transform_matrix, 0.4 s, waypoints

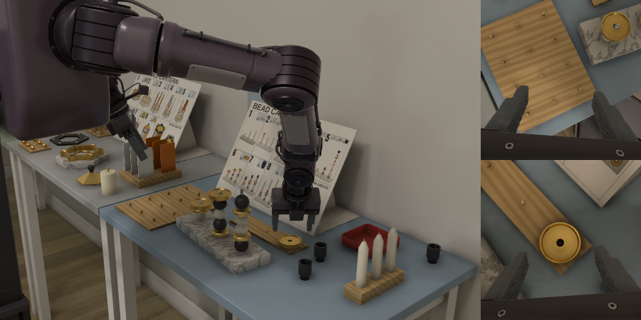R 568 -158 72, 28 36 -89, 78 -62 0, 73. L 393 246 198, 38 -23 -90, -51 -86 0, 70. Base. Camera -353 -1063 709, 60 72 -34, 77 -64 0
right matrix: 0.554 0.783 0.284 0.568 0.695 -0.622 0.361 -0.158 0.459 -0.003 -0.888 0.072; gripper: 0.073
left matrix: 0.772 -0.508 0.382 0.393 -0.454 -0.861 -0.229 0.246 0.445 0.003 -0.896 0.198; gripper: 0.070
base: 0.000 0.000 0.000

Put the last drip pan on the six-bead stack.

right matrix: 0.557 0.782 0.280 0.580 0.699 -0.624 0.350 -0.141 0.448 0.000 -0.894 0.028
left matrix: 0.772 -0.508 0.382 0.393 -0.454 -0.861 -0.228 0.247 0.445 0.003 -0.896 0.197
